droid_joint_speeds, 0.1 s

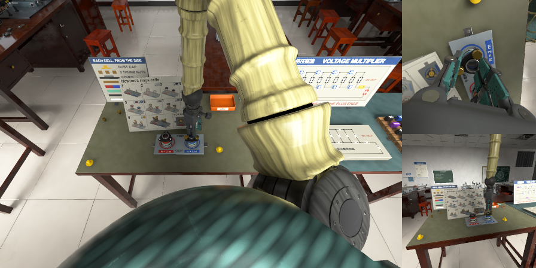R joints 127 14 -9 120 -18 -6 -19, 572 -365 106, -1 0 -100, -35 94 0, 34. Torso joints 808. Base. Head -38 54. Camera 108 -46 833, 47 -36 -81, -62 -79 0

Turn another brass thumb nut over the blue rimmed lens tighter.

[0.01, 0.15, 0.10, -0.08, -0.92, -0.10, -1.00, 0.69, 0.000, 0.000, 0.000, 0.00, 0.00, 0.00]
